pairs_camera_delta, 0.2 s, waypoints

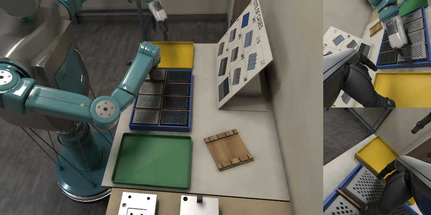R -37 -151 1150, 6 65 76, 10 -76 64, 44, tips 15 7 125, 15 87 125, 6 45 63. L -7 -332 1153, 8 64 76, -56 -61 57, 51, tips 15 -1 124, 15 -92 126, 6 -43 74. Base. Camera 826, -8 -64 -76

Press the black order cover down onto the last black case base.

R: position x=+0 y=+0 z=+0 grip=+3 thumb thumb_x=+0 thumb_y=-2 thumb_z=+0 index index_x=+0 index_y=+1 index_z=+0 middle middle_x=+0 middle_y=+0 middle_z=+0 | L: grip=+1 thumb thumb_x=+0 thumb_y=+0 thumb_z=+0 index index_x=+0 index_y=+0 index_z=+0 middle middle_x=+0 middle_y=+0 middle_z=+0 | base forward=+0 left=+0 turn_left=+0.0
